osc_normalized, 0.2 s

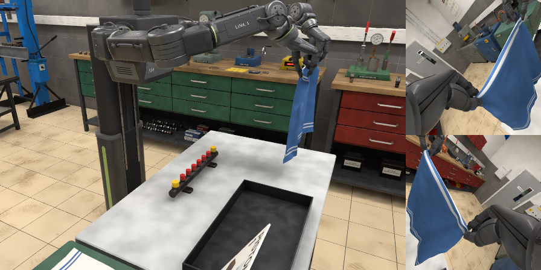R 661 -30 406, 12 7 -99, 85 50 14, 0, tips 18 32 105, 22 46 107, 6 42 106, -8 36 47, -18 35 43. L 659 265 406, 13 -7 -99, -86 49 -14, 0, tips 15 -30 105, 21 -42 106, 3 -39 106, -8 -36 47, -18 -35 43. Base. Camera 805 -994 603, -41 82 -40, 89 45 1

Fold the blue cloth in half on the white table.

[0.000, 0.000, 0.000, 0.000, 0.000, 0.000, 1.00, 0.000, 0.000, 0.000, 0.000, 0.000, 0.000, 0.000, 0.000, 0.000, 0.000, 0.000, 0.000, 0.000, 0.000, 0.000, 0.000, 0.000, 0.000, 0.000, 0.000, 0.000, 1.00, 0.000, 0.000, 0.000, 0.000, 0.000, 0.000, 0.000, 0.000, 0.000, 0.000, 0.000, 0.000, 0.000, 0.000, 0.000, 0.000, 0.000, 0.000]
